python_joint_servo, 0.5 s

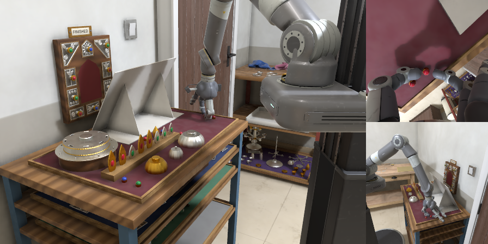R joints 58 50 -9 103 8 22 -6, 303 -529 19, 4 -15 -99, 25 -95 16, 24, tips 0 -24 158, 30 124 158, 0 23 160, -30 124 158. Torso joints 863. Base. Camera 380 871 486, 2 -94 -34, -100 -2 0
arm.servo_j([1.006, 0.867, -0.149, 1.793, 0.140, 0.392, -0.099])
arm.gripper.move(0.024)
arm.move_thumb(0.000, -0.024, 0.158)
arm.move_index(0.030, 0.124, 0.158)
arm.move_middle(0.000, 0.023, 0.160)
arm.move_ring(-0.030, 0.124, 0.158)
torso.move(0.863)
base.move(0.000, 0.000, 0.000)

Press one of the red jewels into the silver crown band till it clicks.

arm.servo_j([1.005, 0.869, -0.149, 1.793, 0.141, 0.388, -0.097])
arm.gripper.move(0.005)
arm.move_thumb(0.000, -0.016, 0.158)
arm.move_index(0.030, 0.125, 0.157)
arm.move_middle(0.000, 0.010, 0.160)
arm.move_ring(-0.030, 0.125, 0.157)
